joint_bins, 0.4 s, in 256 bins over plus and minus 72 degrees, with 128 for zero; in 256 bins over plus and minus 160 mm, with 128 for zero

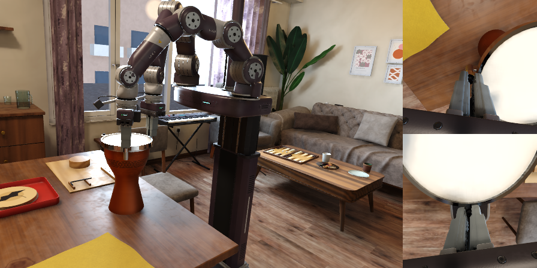R joints -31 23 38 98 0 21 -157, 359 -8 289, 1 0 -100, 16 -99 0, 9. L joints -13 42 27 72 1 39 158, 514 83 290, 0 -1 -100, -56 -83 1, 9. Torso joints 885. Base. Camera 945 935 575, -65 -72 -24, -75 65 8

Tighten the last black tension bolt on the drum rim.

128 128 128 128 129 127 211 1 128 128 128 128 128 128 44 0 128 128 128 128
